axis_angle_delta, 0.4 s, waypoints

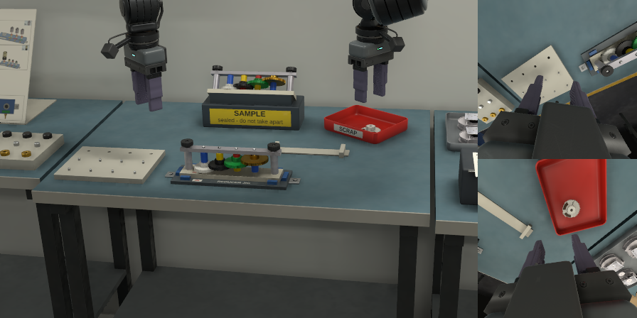R 461 -283 119, 1 0 -100, 78 -62 0, 50. L 284 176 146, 0 0 -100, -68 -74 0, 50. Base. Camera -1250 -390 693, 89 22 -39, 22 -98 -4

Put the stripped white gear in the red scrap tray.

right position: -3.2 0.1 2.1
left position: 0.0 0.0 0.0
base: 0.0 0.0 0.0
